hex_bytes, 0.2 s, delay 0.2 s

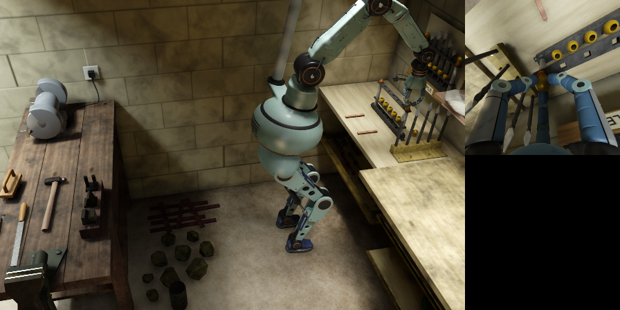R 833 1068 1750, 0 100 0, 73 0 68, 20, tips 0 -18 146, 17 7 146, -14 10 145. Base. Camera 1963, 0 62 79, 100 0 0

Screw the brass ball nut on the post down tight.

7FF7FF80B8017FF886F7E80083A7D37B77F17CA8357CD7CD800800800
